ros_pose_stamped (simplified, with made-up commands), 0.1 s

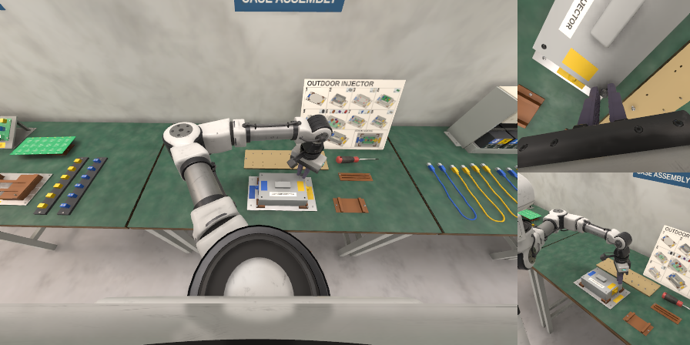R 628 -170 72, -1 0 -100, 62 78 -1, 14. Base. Head 0 55. Camera 242 0 631, 57 0 -82, 0 -100 0
pose: {position: {x: 0.6278, y: -0.1705, z: 0.0723}, orientation: {x: -0.328, y: -0.945, z: 0.003, w: 0.002}}
gripper: {position: 0.0137}
base: {forward: 0.0000, left: 0.0000, turn_left: 0.000}
head: {pan: 0.001, tilt: 0.960}

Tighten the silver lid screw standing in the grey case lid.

pose: {position: {x: 0.6278, y: -0.1702, z: 0.0723}, orientation: {x: -0.078, y: -0.997, z: 0.003, w: 0.001}}
head: {pan: -0.001, tilt: 0.959}
